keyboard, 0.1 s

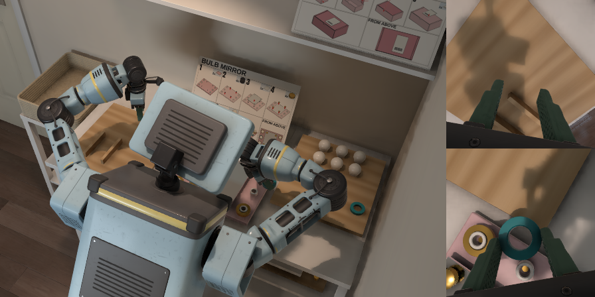R 188 1380 1116, 42 90 12, 29 -1 -96, 49. L -280 1297 1366, 0 100 1, 8 1 -100, 43. Base. Camera 1470, 2 74 68, 100 -2 0

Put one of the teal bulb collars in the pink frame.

R> a11 f5 s1 x10
